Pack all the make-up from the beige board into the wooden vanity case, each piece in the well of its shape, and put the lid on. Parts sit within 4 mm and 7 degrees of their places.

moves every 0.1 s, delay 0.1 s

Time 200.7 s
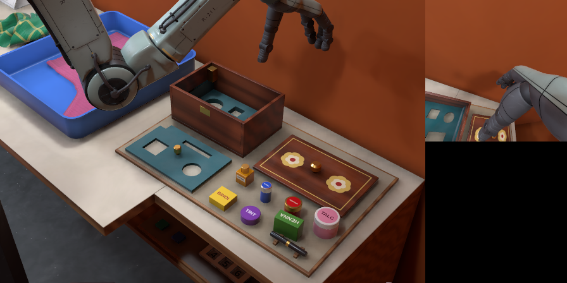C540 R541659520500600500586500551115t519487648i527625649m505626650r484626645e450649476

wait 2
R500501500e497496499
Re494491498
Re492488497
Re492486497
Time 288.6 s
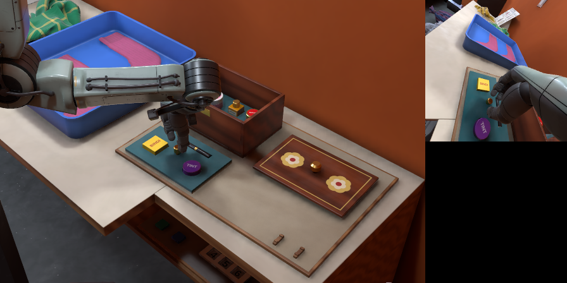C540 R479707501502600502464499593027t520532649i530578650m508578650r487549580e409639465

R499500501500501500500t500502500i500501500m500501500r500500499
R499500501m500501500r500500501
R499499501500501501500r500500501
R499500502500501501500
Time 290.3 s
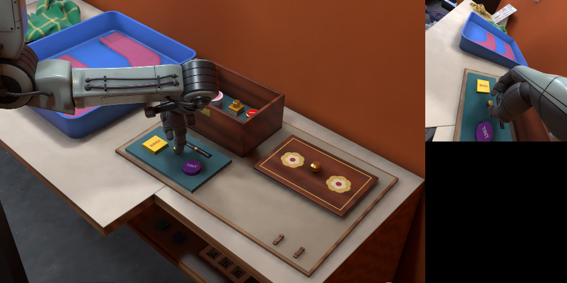C540 R478709503500600500469500595025t520534649i530578650m508578649r487549580e409639464

R501514501t500502500i500498500m500499500
R500509500t500505500i500495500m500496500
R500504500i500495500
Rt499504500i500495500m500496500
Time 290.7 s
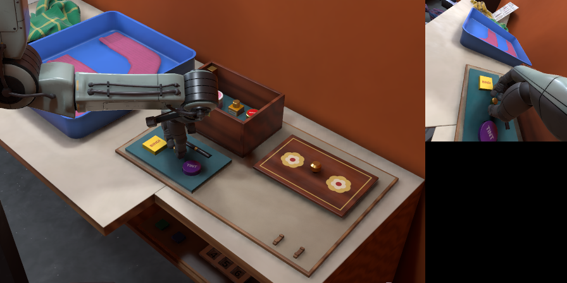C540 R478715503500600500469500595019t520537649i531575650m508575650r487549580e410639464

Rt499504500i500495500m500496500
Rt500504500i500495500m500496500
Rt500499500i500494500m500496500
Rt500499500i500499500m500495500
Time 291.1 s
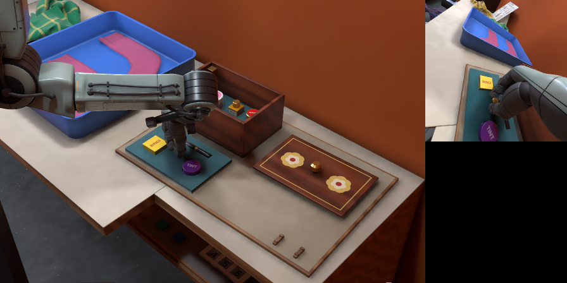C540 R478715503500600500469500595011t519540649i531570651m508571650r487549580e410639464

Rt501506498i499497498m500499499
Rt502518495i499494497m500496497r500500497
Rt502521494i499492497m500495497r500500496
Rm499493497
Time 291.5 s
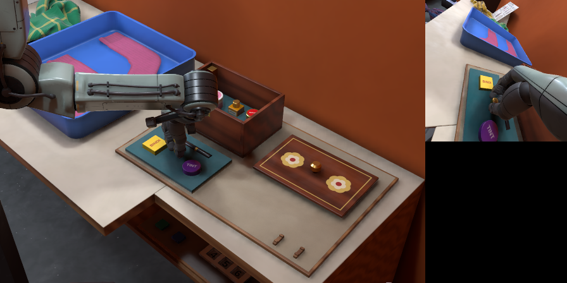C540 R478715503500600500469500595008t520542648i531569650m508570649r487549577e410639464

R500498500t501517494i498491497r500500497
R500490500r500500497
R500482500r500500497
R500480500t502516495r500501497
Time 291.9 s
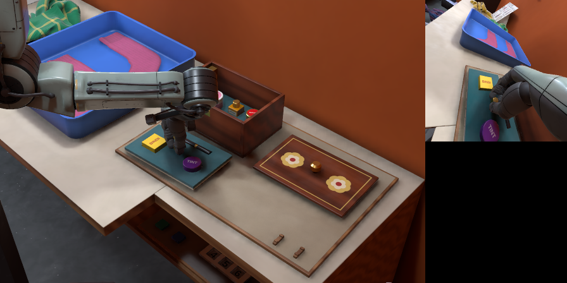C540 R478712503500600500469500595007t519543648i531569650m507570649r487549574e409639464

R500482500t502517494i498490496m500492496r500501497
R500490500t503520493i498489496m500491496r500501497
R500497500t503522492i497487496m500490496r500501497
Rt503523491i497487495m500489495
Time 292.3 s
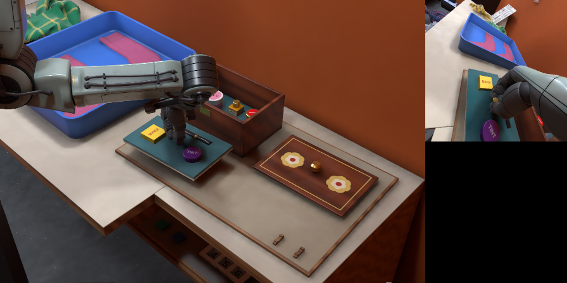C540 R478706503500600500469500595007t519543648i531569650m508570649r487550570e408639464

Rr500501498
Rr500501499
hold
R500497500
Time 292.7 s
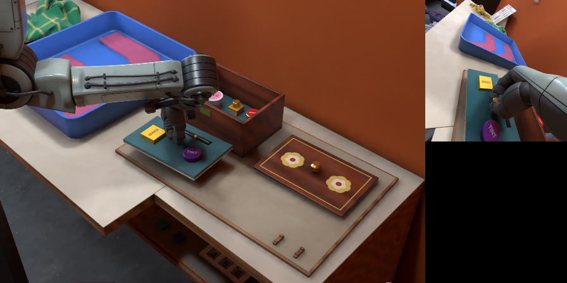C540 R478706503500600500469500595007t519543648i531568650m509570649r486551568e408639464

R500486500
R500472500
R502460502
R506454506
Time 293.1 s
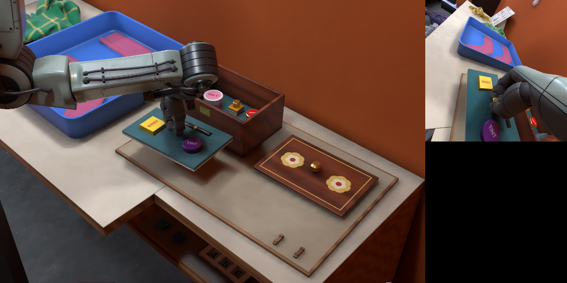C540 R479697504500600500469500595007t519543648i531568650m509570649r486551568e408639464

R515458516500501501500
R524467527501501501500
R532480534501501501500
R535491538501502501500
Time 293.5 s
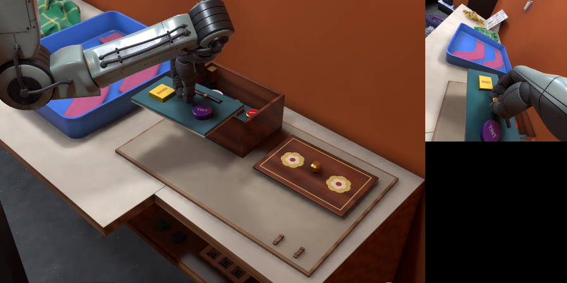C540 R486681512500600500470500595007t519543648i531568650m509570649r486551568e416640465

R536495539
R534497538502502500500
R531504534502503500500
R527511529
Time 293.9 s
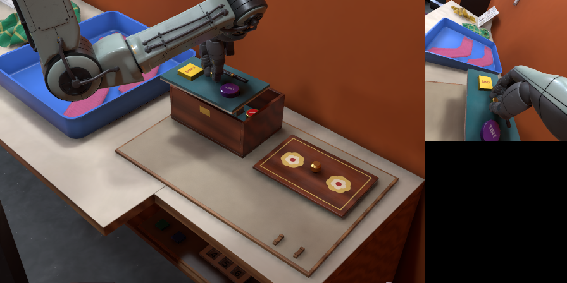C540 R502679529499600501473498596007t519543648i531568650m509570649r486551568e435639470

R516517517
R505520505501501499500
R500513499
hold
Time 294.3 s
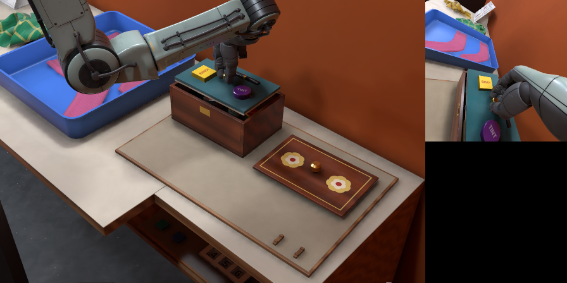C540 R507687536498600502474498597007t519543648i531568650m509570649r486551568e442638474

R500500499
hold
hold
hold
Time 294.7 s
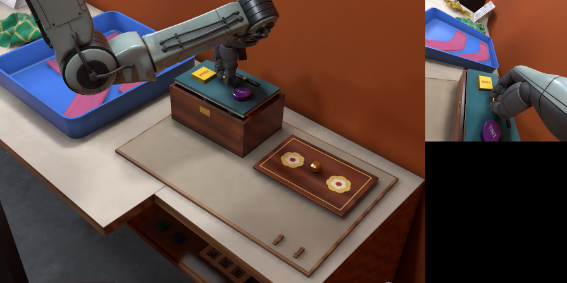C540 R508687535499600502474497597007t519543648i531568650m509570649r486551568e442638474

hold
R499501500t504523491
R499504501
R499508501
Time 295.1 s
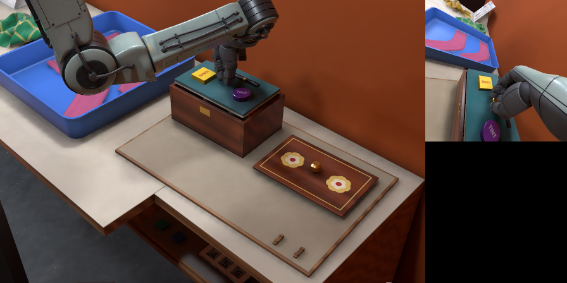C540 R507687535499600502474497597007t519543648i531568650m509570649r486551568e442638474

R500509501
R500505500
hold
hold
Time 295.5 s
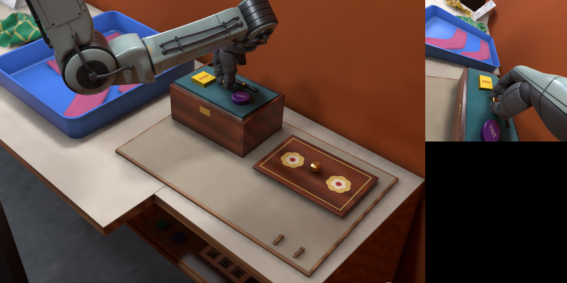C540 R507690536499600502474498597007t520543648i531569650m509570650r486551568e442638474

R500493499503499498500
R500487498505499496500
R500490498
hold
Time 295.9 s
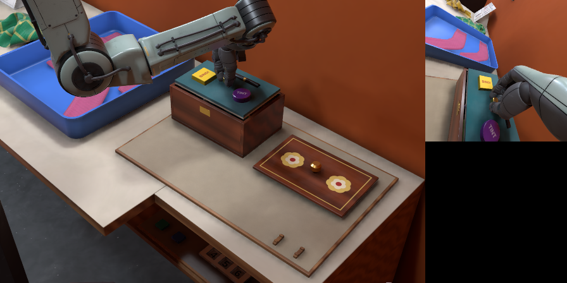C540 R507687535502600507473494596007t520543648i531569650m509570649r486551568e439639472

hold
hold
hold
hold
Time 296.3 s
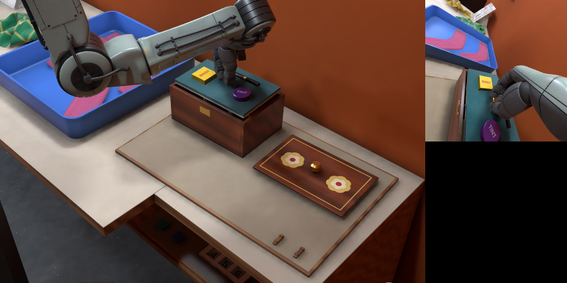C540 R508687535502600507473494596007t520543648i531569650m509570649r486551568e440639472

hold
R500501501499500502500m499488494
R501504501498499503500
R501508501
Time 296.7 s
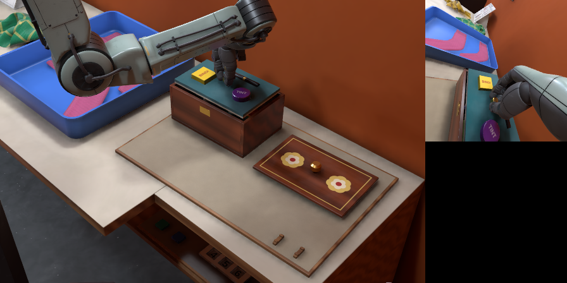C540 R507687536500600506473495596007t520543648i531569650m509570649r486551568e440639473

R500509500
R499506500
hold
hold
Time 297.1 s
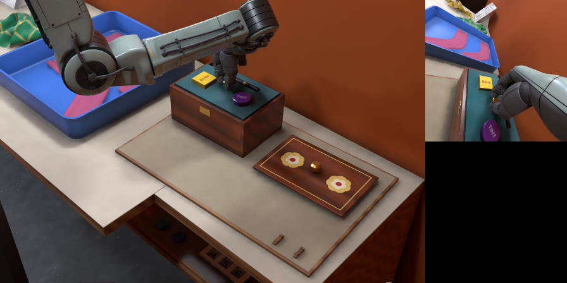C540 R508691536499600505473495596007t520543648i531569650m509569649r486551568e441638473

hold
R500509500499500500500
R500519500
R500522500499500500500
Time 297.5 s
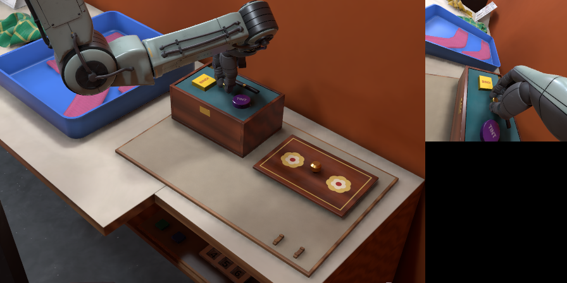C540 R507694536499600504473496596007t520543648i531569650m509569649r486551568e441638473

R500519500
R500511500
hold
hold
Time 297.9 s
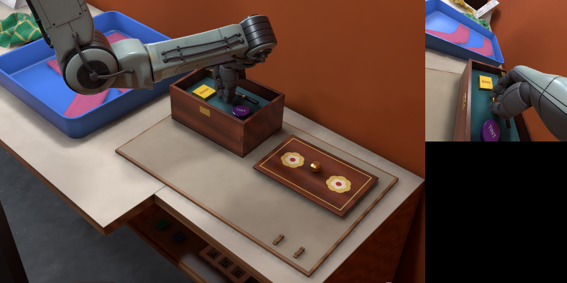C540 R508700536499600503473497596007t520543648i531569650m509569649r486551568e442638474

R500501500t503517494i498491497m499491496
Rt501506499i499497499m500497499
Rt500499500i500501500m500501500
hold
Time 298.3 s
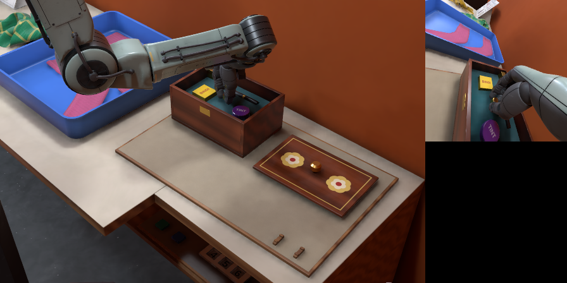C540 R508700536500600503473497596009t520542648i531569650m508570649r486551568e442638474

Ri500501500m500501500
Rt500499500i500501500m500501500
Rt500497500i500503500m500503500
Rt500494500i500507500m500507500r500499503
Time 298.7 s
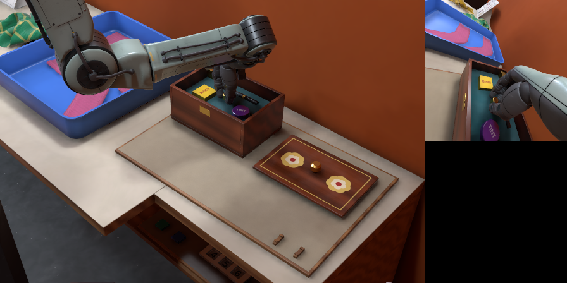C540 R508700536499600503473497596012t519541648i531571650m508571649r486551568e442638474

R500501500i499508499m500508500r500498507
R500499500i500504500m500504500r500497508
R500488500m500500501r500499507
R501475499t500497500i500501500m500501500r500500505
